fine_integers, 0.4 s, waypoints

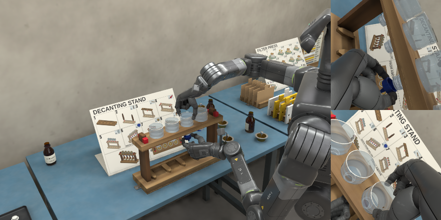R 498 -100 256, 0 0 -100, 100 -8 0, 30, tips 15 15 124, 14 77 125, 7 44 71, -10 40 64, -21 39 57. L 491 -99 150, 74 -67 0, -65 -72 26, 14, tips 16 -27 124, 15 -67 125, 6 -45 63, -10 -43 56, -22 -42 51. Base. Camera 1 1025 910, 42 -79 -45, -89 -45 -4
49849,-10019,25647,-23098,-21282,36,3009,1520,1544,12390,1414,7704,12470,650,4401,7143,-1013,4049,6355,-2097,3887,5698,49146,-9884,14960,17947,-4309,16158,1373,1617,-2708,12390,1548,-6669,12525,631,-4493,6283,-992,-4320,5596,-2198,-4215,5054,0,0,0

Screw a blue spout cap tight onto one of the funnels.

49893,-10080,25547,-23060,-21248,-54,1509,1597,3215,12160,1706,5994,12225,652,4407,6643,-1010,4049,5993,-2033,3951,5392,49154,-9985,14983,17941,-4316,16168,36,1675,-4559,11903,1806,-4800,11956,631,-4496,6275,-1008,-4302,5585,-2163,-4217,5044,70,-39,0
